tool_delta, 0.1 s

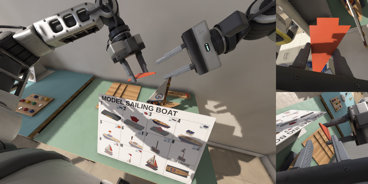R 79 141 251, -81 58 9, -48 -74 47, 40. L 6 185 282, 44 82 -37, 76 -12 64, 47. Base. Head 19 44. Camera 1345, 0 69 72, 100 0 0

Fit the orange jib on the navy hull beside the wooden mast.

R500499500500500500500 L474507500501489505490 B500500500 E499500
